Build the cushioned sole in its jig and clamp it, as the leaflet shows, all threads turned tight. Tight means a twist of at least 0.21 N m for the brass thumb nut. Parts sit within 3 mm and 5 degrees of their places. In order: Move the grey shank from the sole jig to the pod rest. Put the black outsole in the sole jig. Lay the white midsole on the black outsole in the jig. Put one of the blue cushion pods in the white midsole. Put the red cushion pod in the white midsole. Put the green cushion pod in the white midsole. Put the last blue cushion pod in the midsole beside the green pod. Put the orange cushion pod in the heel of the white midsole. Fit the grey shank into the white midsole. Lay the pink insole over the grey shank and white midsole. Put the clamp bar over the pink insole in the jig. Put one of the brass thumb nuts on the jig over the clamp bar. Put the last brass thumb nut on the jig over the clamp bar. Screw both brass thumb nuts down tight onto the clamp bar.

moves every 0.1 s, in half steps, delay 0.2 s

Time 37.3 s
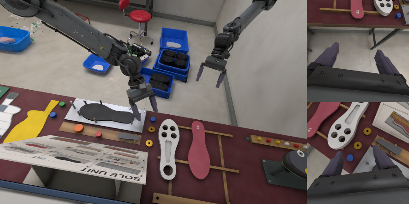C553 R515642332532576444413500451076e425555370 L588637383477572435406500533094e661568480

R542490425499536498500
R542488421499536498500
R539488418498536501500
R539490418498536501500
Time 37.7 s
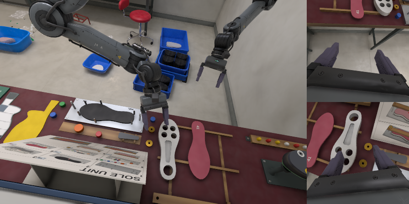C553 R525640317516575436403500476076e439573374 L588637383477572435406500533094e661568480

R537492422497534500500
R530504439497528500500
R520516459500518500500
R509516481500510500500
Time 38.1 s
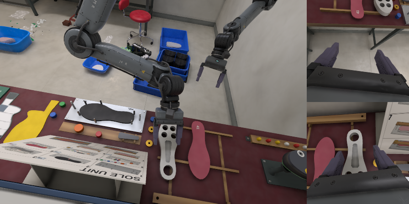C553 R533638299499574433400500502076e459585366 L588637383477572435406500533094e661568480

R501508492
hold
hold
hold
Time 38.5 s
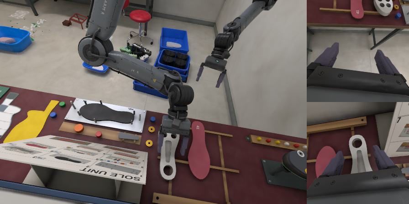C553 R535640295494574433400500509076e464586365 L588637383477572435406500533094e661568480

R501526502e510512520
R503552500
R504562502503500500500
R500556500
